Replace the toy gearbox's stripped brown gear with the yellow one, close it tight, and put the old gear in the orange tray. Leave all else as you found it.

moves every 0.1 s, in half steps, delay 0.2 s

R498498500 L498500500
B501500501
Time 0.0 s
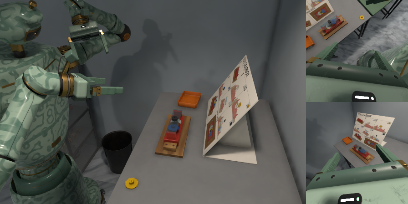C531 R464576408577533555560491421110e403593317 L435570465529580448409508460110e455567542

B503499504
R500500500 B506498508
B509497513
B512496517
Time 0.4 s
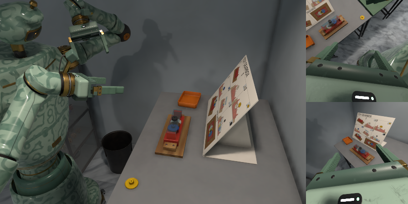C531 R466576408576533556561491421110e406593317 L436571465530580448409508459110e455567542

L500498500 B515496520
B517495523
B519494526
B521494529
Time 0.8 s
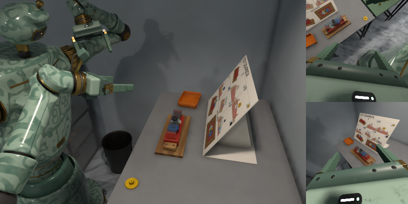C531 R475576413572533561567491426110e419593318 L441570468533580450412507453110e455567545

B523493531
B524493533
B525493534
B525493534
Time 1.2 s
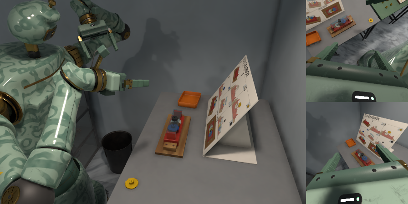C531 R485576419567533567573491432110e440593320 L447570470537580454416507446110e454567549

B525493534
B525493533
B524493533
B523493531
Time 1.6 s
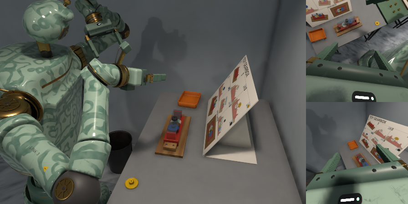C531 R497576427559533573579491440110e463593324 L453570475542580458423507437110e452567554

B521494529
B519494527
B518495523
B515496520
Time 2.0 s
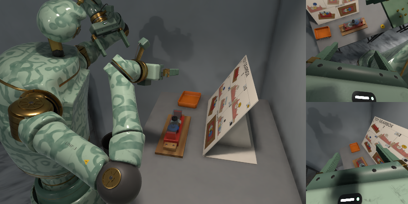C531 R506576436553533578584491447110e481593330 L459570479546580462429507430110e450567558

B512496517
B509497513
B506498508
B503499504
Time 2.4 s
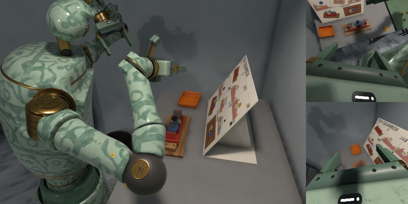C531 R512576441548533581587491452110e492593334 L462570482548580464432507427110e449567560

hold
hold
hold
R500500500
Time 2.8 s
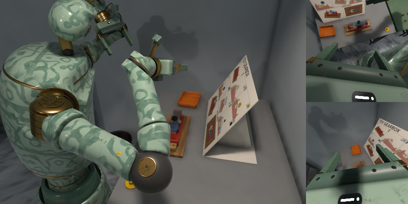C531 R512576442548533581587491452110e494593334 L462570482548580464433507426110e449567560

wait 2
R498498500 L498498500
R498490498e495482495 L498490498e488490502
R496474499e488460490 L496476499e477474507
R494460499500500498500e481446487 L494462499500500498500e471464506
R494452499e480438490 L494454501e469456506
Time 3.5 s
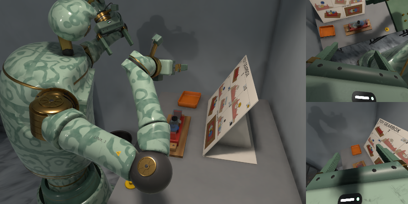C531 R512575442548533581587491452110e493589333 L462569482548580464433507426110e447564561

R498444498e482434491 L496446501e472450501
R500448500e482438493 L498448500e478452500
R498456500e482448493 L500456498e478458500
R498456500e483450495 L500456500e478458500
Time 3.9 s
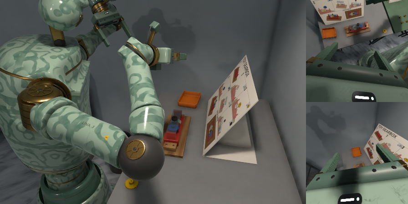C531 R512563442548533581587490452110e489575332 L461558482548580464433508426110e441553561

R500458498e483452495 L498458500e480460500
R500460498e483454495 L500460500e482462500
R500458500e485450495 L500456500e482458500
R500460500e485452497 L500458500e484460499
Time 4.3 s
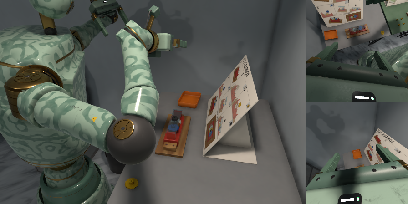C531 R511554442548533581587490452110e485564331 L461549482548580464433508426110e436545561

R500462500e485454497 L500462500e484462499
R502460500e485452497 L502460500e484460499
R502464500e485456497 L500464500e484462501
R502476500500500502500e487464496 L500476500e484472503
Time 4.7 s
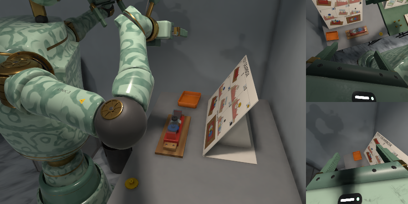C531 R512544442548533581587490452110e482553330 L462538482548580464433508426110e433536561

Re493480497 L502490502e491484504
L502496502500500500500
hold
hold
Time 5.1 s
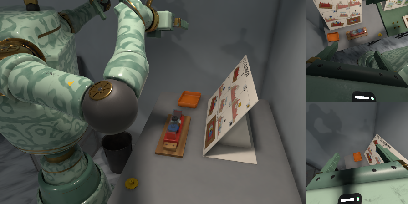C531 R512542442548534581587491452110e480549330 L462536482548580464433508426110e430532562

L498498498500500500500
R498498500500500500489 L498498500500500500489
R502514500494506509500 L516500507502496502500
R504532499485514519486 L536500517505492505489
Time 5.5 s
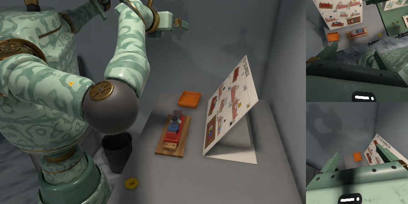C531 R512541442548533581587491452102e480549330 L462535482548580464433508426099e431532562

R504550499481518526500 L558500527505488505500
R504566499481520526489 L578502536505488505488
R504578499481520526500 L585516538505488505500
R506584499481518526489 L581536537505488505489
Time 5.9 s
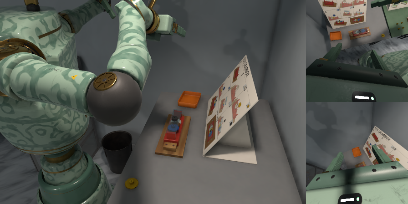C531 R513552442550551570582499443077e483545334 L474536488547583471438507422076e432532561

R506588499479518527500 L565562532507488505500
R502588500479518527489 L547584523507488505489
R502586500481520526500 L534596518505488503500
R502584500481520526489 L528600517505488503489
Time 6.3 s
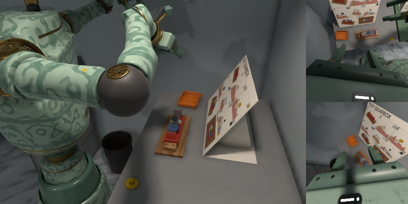C531 R515569442547568556574505433055e486546341 L488546494545586477444508418054e433537561

R502584500481518526500 L523600516505488505500
R502584498481518526493 L523602514505488505489
R502586498481518526500 L523602512505488505500
R502584500481518526500 L523600512505490505496
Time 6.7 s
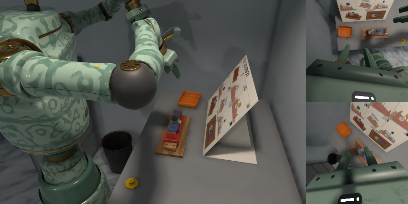C531 R515589442538584539562508422036e489549350 L495568498543589485451509413032e433546562

R500584500481520526500 L525600513505490505500
R500582498481520526500 L525600513505488505500
R500580498481518526500 L523602514507488505500
R500576500481518526500 L523600514507488505500
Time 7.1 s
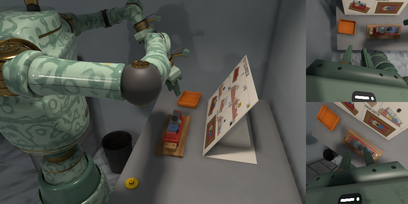C531 R516608442524595521548507413037e491553360 L501591501540591492458510410028e434555561

R498566500481518526500 L523600512505488505500
R498550498481518526500 L523598512505488503500
R498528498487512517500 L521586512505488503500
L516568509505488505500
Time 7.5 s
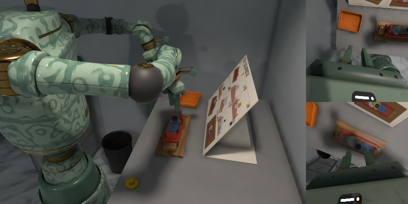C531 R516624442505600504534502406037e491558373 L506613504536593499466512407028e437564557

R498498498 L507540505
hold
L500500500
hold
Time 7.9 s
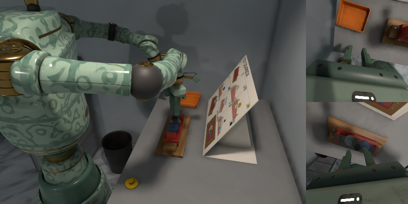C531 R516626441500600500531500405037e491559374 L509626506533594504472514405028e439568555

hold
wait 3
L498498498
hold
L500498500
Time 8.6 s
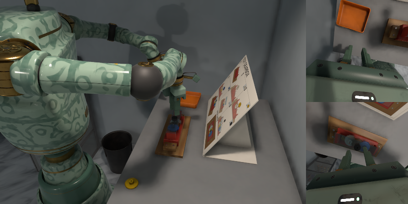C531 R516626441500600500531500405037e491559374 L509626506533594504472514405028e439568554

hold
R500504500
R500520498
R498530498
R498532498
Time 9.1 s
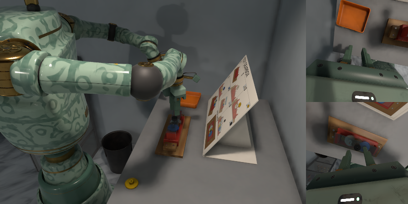C531 R516628441500600500531500405037e491560374 L509626506533594504472514405028e439568554

R498526498
R498520498
R500514500500518500500
R500506500500562500500
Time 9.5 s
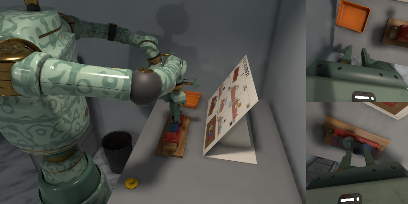C531 R515634441500600500531500405037e490564375 L509626506533594504472514405028e439568554

R498500500500596500500
R498498500500606500500e503478504
R498498500500608500500
R500498498500610500500
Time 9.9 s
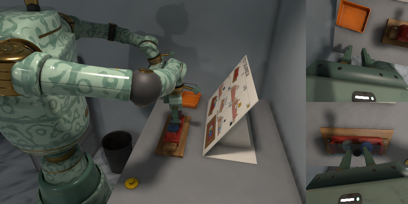C531 R516635441500600500470500405037e491561376 L509626506533594504472514405028e439568554

R500500498498610500500
R500500498498610500500
R498498500500608500500e503476507
R498498500500608500500
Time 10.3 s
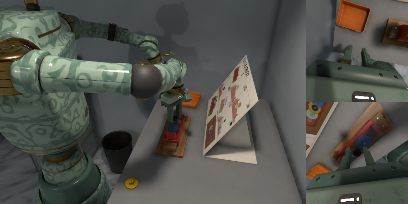C531 R516635441500600500414500449037e491558377 L509626506533594504472514405028e439568554

R500498500500608500500
R500498500498610500500
R498498498498610500500
R498500498500608500500e502474510
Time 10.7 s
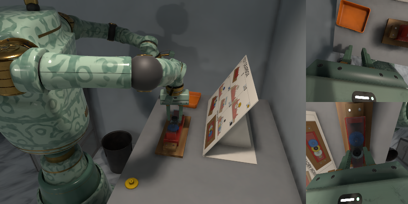C531 R516635441500600500404500529037e492553379 L509626506533594504472514405028e439568554

R500498500500590498500
R500498500500550500500
hold
hold
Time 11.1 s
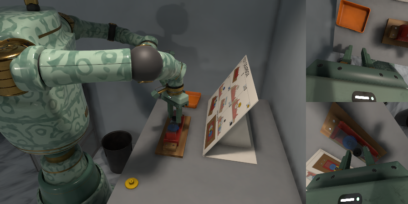C531 R516635441500600500449500586037e492549380 L509626506533594504472514405028e439568554

R498498500500500500464
hold
hold
hold
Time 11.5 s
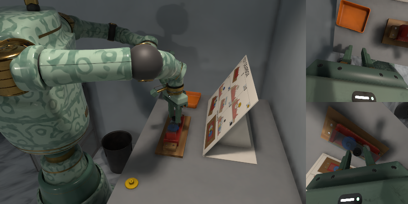C531 R515635441500600500450500587023e492549380 L509626506533594504472514405028e439568554

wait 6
R498498500500454500500
R498498500500410500500
R498498500500394500500
R498498500500394500500
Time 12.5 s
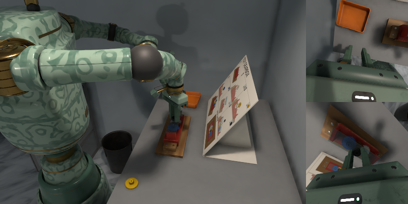C531 R515635441500600500431500572023e492551379 L509626506533594504472514405028e439568554

R498498500502394500500e498516492
R498498500502394502500
R498498500500394502500
R498496500500394502500
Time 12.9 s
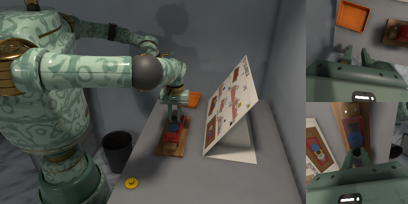C531 R516635441500600500400500500023e491555378 L509625506533594504472514405028e439568554

R498496500500394502500
R498496500502394502500
R498496500502394502500e499512496
R498496500500394500500
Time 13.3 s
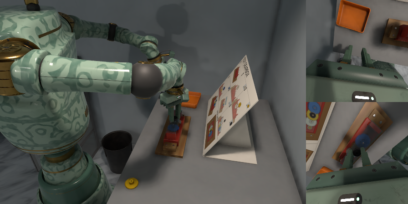C531 R516635441500600500439500421023e491560376 L509626506533594504472514405028e439568554

R498496500500394500500 L498498500
R498496500500394500500
R498496500502394500500
R498496500502396502500
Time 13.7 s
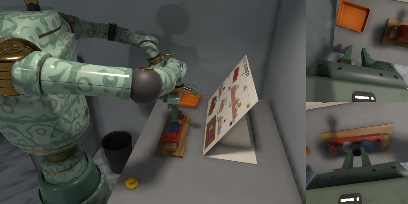C531 R516635441500600500505500400023e490564375 L509626506533594504472514405028e439568554

R498496500500396502500
R498496500500394500500e498508498
R498496500502394500500
R498496500502402502500
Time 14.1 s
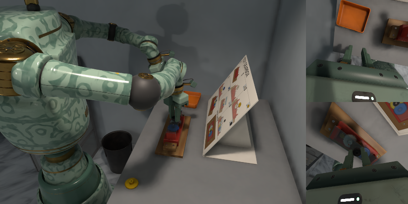C531 R516635441500600499582500442023e489567375 L509626506533594504472514405028e439568554

R498496500500438502500
hold
hold
hold
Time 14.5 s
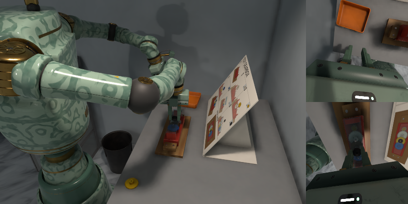C531 R516635441500600500599500486023e489569375 L509625506533594504472514405028e439568554

R498498500500500500500
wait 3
R498498500500520500522
R498496500500544500500
R500496500500572500500
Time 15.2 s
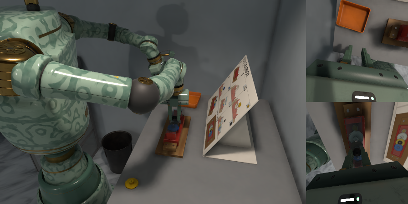C531 R515635441500600500597500475045e489569375 L509626506533594504472514405028e439568554

R500500498500596500500
R500500498500606500500
R500498500500610500500
R498498500498610500500
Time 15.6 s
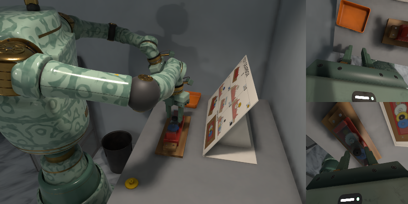C531 R516635441500600500565500424045e489567375 L509626506533594504472514405028e439568554

R498500498498608500500e505478505
R500500498500608498500
R500498500500610498500
R500498500500610500500
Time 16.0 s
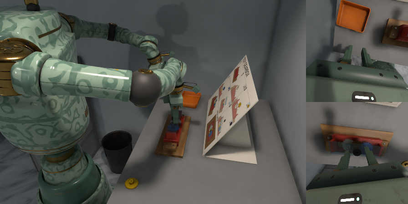C531 R515635441500600500477500403045e490563375 L509626506533594504472514405028e439568554

R498498498500608500500
R498498498500608500500
R500500500500610500500e503476507
R500500500498610500500
